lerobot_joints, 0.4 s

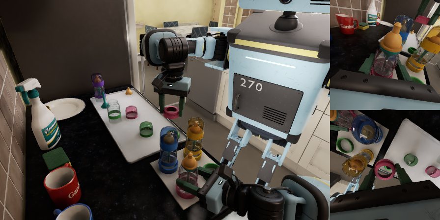R joints 112 38 -82 105 -84 100 -140, 461 -169 171, -1 0 -100, 45 -89 0, 56. L joints 70 25 -58 75 -59 49 -72, 565 -4 66, 9 -96 -26, -100 -9 0, 56. Torso joints 473. Base. Camera 881 215 516, -61 -60 -52, -71 71 1
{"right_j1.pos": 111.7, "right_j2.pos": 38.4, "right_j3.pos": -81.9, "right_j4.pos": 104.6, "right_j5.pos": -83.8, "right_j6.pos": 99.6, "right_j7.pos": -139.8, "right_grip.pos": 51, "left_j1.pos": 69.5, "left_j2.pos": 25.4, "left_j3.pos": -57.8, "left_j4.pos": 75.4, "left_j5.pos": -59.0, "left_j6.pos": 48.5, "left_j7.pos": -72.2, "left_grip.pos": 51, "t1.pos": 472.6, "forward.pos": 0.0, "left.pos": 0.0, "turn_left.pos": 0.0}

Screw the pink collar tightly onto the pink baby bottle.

{"right_j1.pos": 114.1, "right_j2.pos": 22.5, "right_j3.pos": -81.4, "right_j4.pos": 86.4, "right_j5.pos": -84.4, "right_j6.pos": 101.1, "right_j7.pos": -142.5, "right_grip.pos": 45, "left_j1.pos": 69.5, "left_j2.pos": 25.4, "left_j3.pos": -57.8, "left_j4.pos": 75.4, "left_j5.pos": -58.9, "left_j6.pos": 48.5, "left_j7.pos": -72.2, "left_grip.pos": 46, "t1.pos": 472.5, "forward.pos": 0.0, "left.pos": 0.0, "turn_left.pos": 0.0}
